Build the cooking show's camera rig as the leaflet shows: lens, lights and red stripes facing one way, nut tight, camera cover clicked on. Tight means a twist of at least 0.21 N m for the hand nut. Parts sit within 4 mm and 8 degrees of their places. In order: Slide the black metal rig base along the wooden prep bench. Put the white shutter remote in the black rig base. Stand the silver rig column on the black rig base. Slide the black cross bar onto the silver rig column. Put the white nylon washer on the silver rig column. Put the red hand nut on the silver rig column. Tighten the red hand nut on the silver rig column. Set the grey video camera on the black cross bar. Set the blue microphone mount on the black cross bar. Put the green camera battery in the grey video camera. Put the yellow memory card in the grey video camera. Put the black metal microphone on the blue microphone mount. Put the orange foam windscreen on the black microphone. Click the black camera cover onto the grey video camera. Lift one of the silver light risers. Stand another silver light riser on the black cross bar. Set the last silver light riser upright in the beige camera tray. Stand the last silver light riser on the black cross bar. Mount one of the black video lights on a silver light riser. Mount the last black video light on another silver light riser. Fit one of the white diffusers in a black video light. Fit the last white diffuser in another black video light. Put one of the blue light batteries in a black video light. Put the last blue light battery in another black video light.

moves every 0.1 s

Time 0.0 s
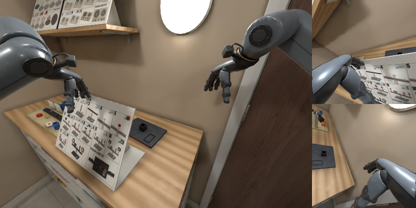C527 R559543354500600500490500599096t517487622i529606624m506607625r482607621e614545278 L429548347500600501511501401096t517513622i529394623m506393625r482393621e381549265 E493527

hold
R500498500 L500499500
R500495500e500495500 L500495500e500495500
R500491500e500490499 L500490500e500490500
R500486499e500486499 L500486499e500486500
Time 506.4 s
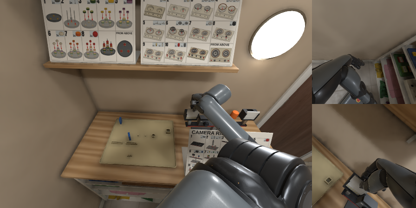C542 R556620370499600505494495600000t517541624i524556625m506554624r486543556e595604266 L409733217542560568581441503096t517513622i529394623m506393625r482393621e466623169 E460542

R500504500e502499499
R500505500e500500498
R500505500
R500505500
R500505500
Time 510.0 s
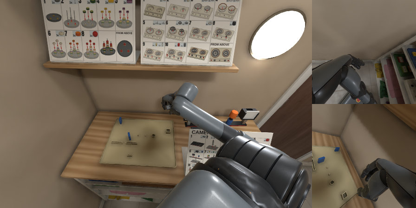C542 R516622370505600507451496587029t517524623i526569625m506569624r487541566e592601290 L409733217542560568581441503096t517513622i529394623m506393625r482393621e466623169 E460542

R449511505501483498500
R449511507502483498500
R450511510502482498500
R450511511502482499500
R451511513502483499500
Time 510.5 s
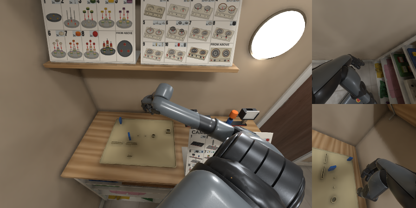C542 R489628375507599511426498567029t517524623i526570625m506569624r487541566e579600309 L409733217542560568581441503096t517513622i529394623m506393625r482393621e466622169 E460542

R451511516502483499500
R452511518502483499500
R452511519503483499500
R453510521503483500500
R454510523503483500500
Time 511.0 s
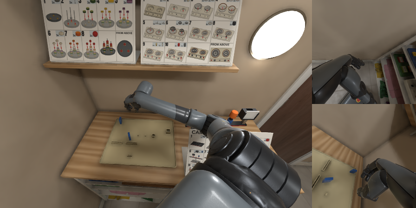C542 R463634386507598517408499540029t517524623i526570625m506569624r487541566e558599323 L409733217542560568581441503096t517513622i529394623m506393625r482393621e466622169 E460542

R455511524503483500500
R455511525503483500500
R457510525503484500500
R459509524503485500500
R465508521503487500500
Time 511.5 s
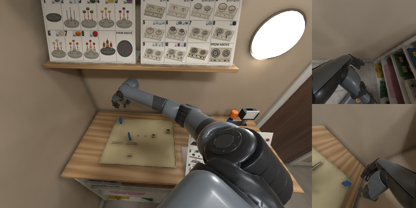C542 R440640400503597523401500510029t517524623i526570625m506569624r487541566e531592331 L409733217542560568581441503096t517513622i529394623m506393625r482393621e466622169 E460542

R472507517503489501500
R481505512502492501500
R488503506501495500500
R494501503
R497500501
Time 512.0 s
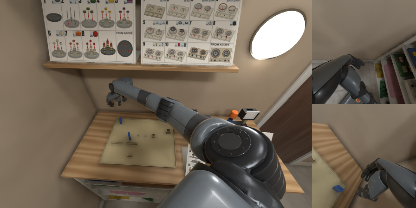C542 R431642406500597525400500497029t517524623i526570625m506569624r487541566e513584332 L409733217542560568581441503096t517513622i529394623m506393625r482393621e466622169 E460542

R499500501
hold
hold
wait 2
R500502500 L500501500
R500506500e500507500 L500506500e500506500
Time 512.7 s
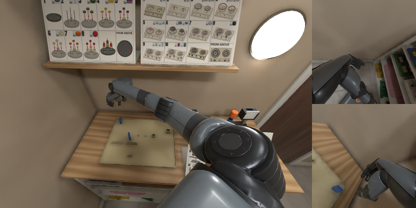C542 R430642407500597526400500497029t517524623i526570625m506569624r487541566e512584332 L409734217542560568581441503096t517513622i529394623m506393625r482393621e466623169 E460542

R500513500e501515500 L500514500e501514500
R500521500e500520500 L500520500e500520500
R500525500e498521499 L500525500e497522502
R500524500e498521499 L500525500e497522502
R500523500e499521500 L500522500e498521501
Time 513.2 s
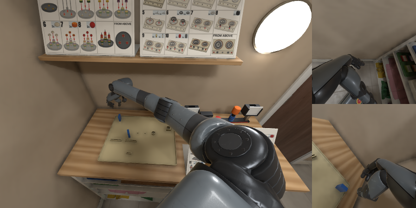C542 R430644406500597525400500497029t517524623i526570625m506569624r487541566e512584331 L409735217542560568581441502096t517513622i529394623m506393625r482393621e464623170 E460542

R500520500e500520500 L500520499e500520499
R500520500e500521500 L500520499e500520500
R500520500e500521500 L501521500e500521500
R500520500e501521500 L501520500e501520500
R500519500e501520500 L500519500e501520500
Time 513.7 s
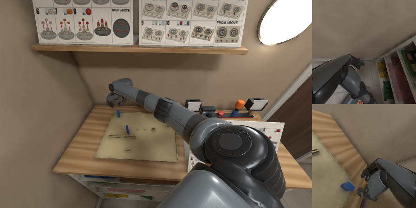C542 R430644406499597526400500497029t517524623i526570625m506569624r487541566e512584331 L409735217542560568581441502096t517513622i529394623m506393625r482393621e464623170 E460542

R500518500e501520500 L500518500e501519499
R500514500e503519501 L500514500e505518497
Re503512502 L500507499e505511497
Le502503499
hold
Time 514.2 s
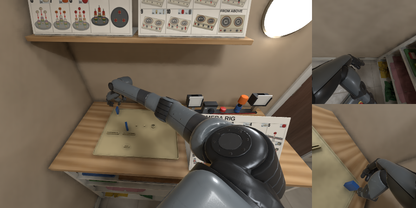C542 R430642407500597526400500497029t517524623i526570625m506569624r487541566e513583332 L409733217542560568581441503096t517513622i529394623m506393625r482393621e466622169 E460542

hold
hold
R500506500
R501511499
R500517499501499500500
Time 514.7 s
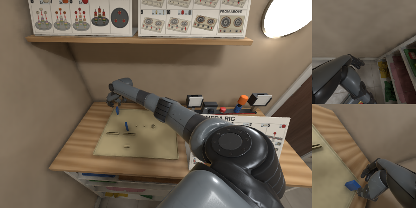C542 R430644406500597526400500497029t517524623i526570625m506569624r487541566e512584331 L409733217542560568581441503096t517513622i529394623m506393625r482393621e466622169 E460542

R500520500
R500518500
R499512500
R500506500
hold
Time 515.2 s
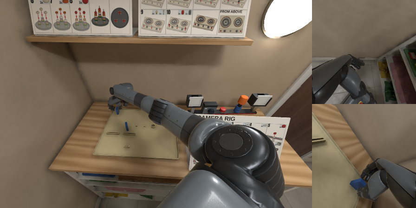C542 R430652406499596526400500496029t517524623i526570625m506569624r487541566e507584329 L409733217542560568581441503096t517513622i529394623m506393625r482393621e466622169 E460542

hold
Rt500503500i500497500m500498500
Rt500505500i500495500m500496500
Rm500496500
Rt500504500i500495500m500496500
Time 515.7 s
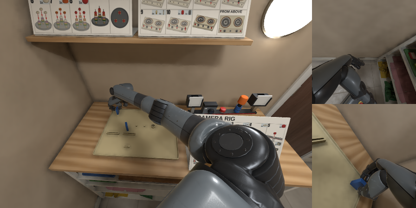C542 R430652406499596526400500496021t517528623i525565625m506566624r487541566e507584329 L409733217542560568581441503096t517513622i529394623m506393625r482393621e466622169 E460542

Rt500504500i500495500m500496500
Ri500495500m500496500
Rt500504500i500495500m500496500
Rt500504500i500495500m500496500
Rt500504500i499494500m500496500
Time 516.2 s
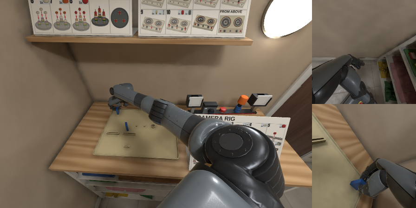C542 R430652406499596526400500496012t517532624i525560625m506561624r487541566e507584329 L409733217542560568581441503096t517513622i529394623m506393625r482393621e466622169 E460542

Rt500501500i500498500m500500501
Rt501505498i500497498m500499499
Rt501511497i500495498m500497498r500500497
Rt502514495i499493497m500494497
Rr500500497
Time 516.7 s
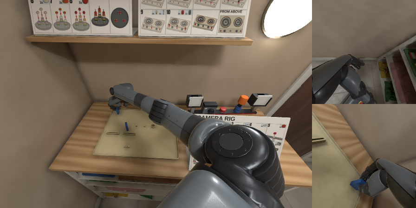C542 R430652406499596526400500496009t517534623i525558625m506560624r487541564e507584329 L409733217542560568581441503096t517513622i529394623m506393625r482393621e466622169 E460542

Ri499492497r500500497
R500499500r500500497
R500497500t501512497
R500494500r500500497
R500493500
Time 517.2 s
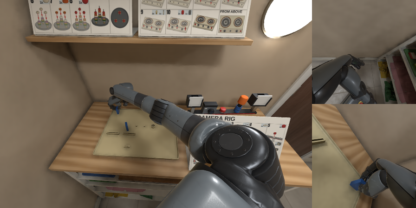C542 R430651406499596526400500496009t516534623i524558625m506559624r487541560e508584329 L409733217542560568581441503096t517513622i529394623m506393625r482393621e466622169 E460542

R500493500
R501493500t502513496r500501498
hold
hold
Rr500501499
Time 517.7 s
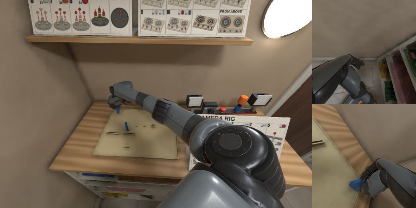C542 R431648406499596526400500496008t516534623i524558625m506559624r487542557e510584330 L409733217542560568581441503096t517513622i529394623m506393625r482393621e466622169 E460542

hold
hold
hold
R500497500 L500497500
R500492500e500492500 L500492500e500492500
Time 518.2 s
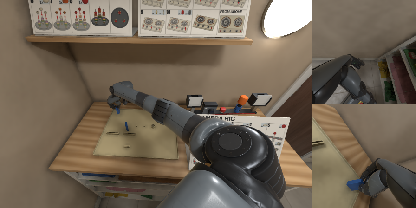C542 R430648406499596526400500496007t516534623i524558625m506557623r486542557e510584330 L409733217542560568581441503096t517513622i529394623m506393625r482393621e466622169 E460542

R500485500e500483500 L500485500e499484501
R500478499e501480500 L500479500e500479500
R500473499e504480501 L500474500e504478498
R500476500e503480501 L501476500e503479499
R501480500e500481500 L501480500e500480500
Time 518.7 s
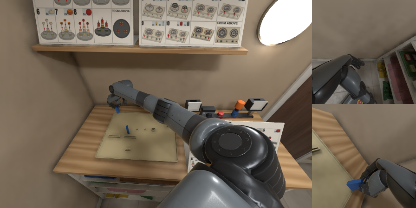C542 R430647406499596527400500496007t516534623i524558625m506557623r486542557e511584331 L409731217542560568581441503096t517513622i529394623m506393625r482393621e467622168 E460542

R501480500e500480500 L500480500e500480500
R500480500e500480500 L500480500e499480500
R500480500e500480500 L500480500e499480500
R500480500e500480500 L500481500e499480501
R500480500e500480500 L500480500e500480500
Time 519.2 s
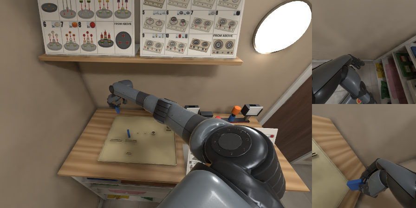C542 R430647406499596527400500496007t516534623i524558625m506557623r486542557e511584331 L409732217542560568581441503096t517513622i529394623m506393625r482393621e467622168 E460542

R500482500e500481500 L500481500e499481500
R500486500e498481499 L500486500e496482502
R500493500e497487498 L500494500e495489503
Re498496499 Le497496502
hold
